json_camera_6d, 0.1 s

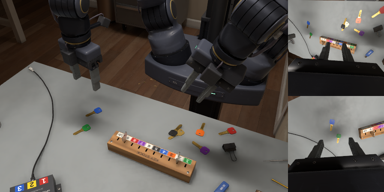R -161 -44 732, 2 74 67, 78 41 -48, 70. L 117 -10 618, -35 56 75, 82 57 -4, 33. Camera 609, -1 -74 -67
{"right": {"position": [-0.161, -0.044, 0.732], "rotation": [0.629, -0.530, 0.569, 0.777, 0.412, -0.476], "gripper": 0.070}, "left": {"position": [0.117, -0.010, 0.618], "rotation": [0.447, -0.606, 0.658, 0.823, 0.567, -0.038], "gripper": 0.033}}

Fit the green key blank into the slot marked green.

{"right": {"position": [-0.182, 0.014, 0.743], "rotation": [0.719, -0.472, 0.510, 0.694, 0.469, -0.546], "gripper": 0.030}, "left": {"position": [0.080, 0.016, 0.641], "rotation": [0.447, -0.598, 0.665, 0.715, 0.686, 0.136], "gripper": 0.014}}
